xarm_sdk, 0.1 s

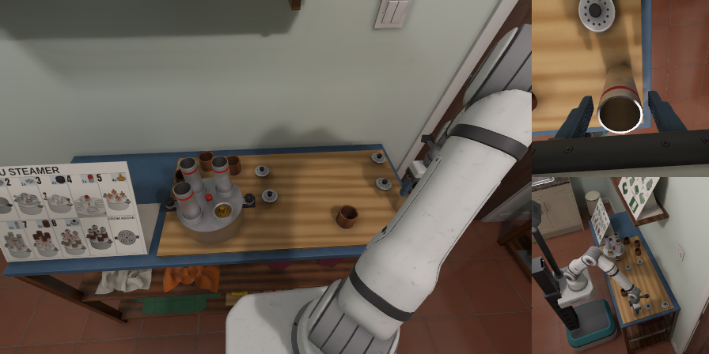R 423 -374 120, -1 0 -100, -4 -100 0, 68. Base. Camera 0 142 753, 64 -6 -77, -10 -100 0
arm.set_servo_cartesian([423.3, -373.6, 120.4, 179.8, 0.3, -2.4])
arm.set_gripper_position(527)
base.move(0.0, 0.0, 0.0)

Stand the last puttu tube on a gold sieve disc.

arm.set_servo_cartesian([423.4, -373.6, 112.2, 179.8, 0.3, -2.4])
base.move(-0.2, 0.0, 0.0)
